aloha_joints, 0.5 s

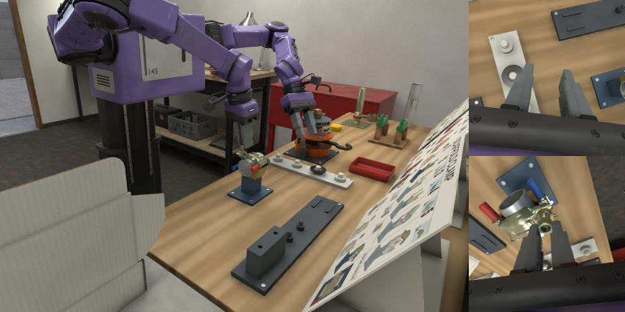R joints 111 18 63 111 -64 -62 32, 407 31 154, 6 20 -98, -95 31 0, 16. L joints 106 71 58 127 46 52 30, 507 213 161, 53 -25 -81, -42 -91 0, 36. Torso joints 791. Base. Camera 885 -646 460, -56 73 -39, 79 62 4
[1.856, 1.238, 1.020, 2.213, 0.804, 0.906, 0.517, 0.38, 1.942, 0.317, 1.092, 1.939, -1.112, -1.081, 0.556, 0.17, 0.791, 0.000, 0.000, 0.000]

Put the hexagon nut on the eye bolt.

[1.856, 1.237, 1.020, 2.211, 0.805, 0.905, 0.517, 0.38, 1.934, 0.313, 1.083, 1.935, -1.126, -1.069, 0.554, 0.00, 0.791, 0.000, 0.000, 0.000]
